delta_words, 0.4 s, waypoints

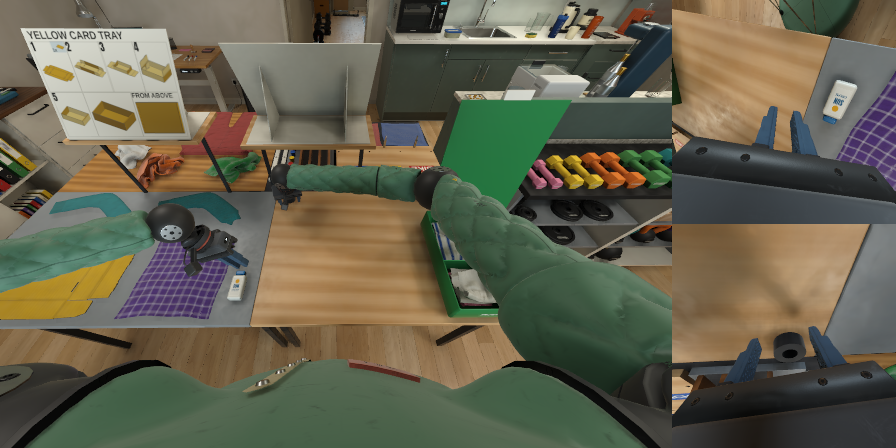R -201 722 686, -8 94 33, -97 0 -25, 67. L -274 582 305, 43 90 0, -90 43 0, 20. Base. Head 0 52. Camera 763, 0 79 61, 100 0 0

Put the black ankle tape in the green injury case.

R left 10 down 21 away 48 tipaway 0 L right 0 B500500500 E500499
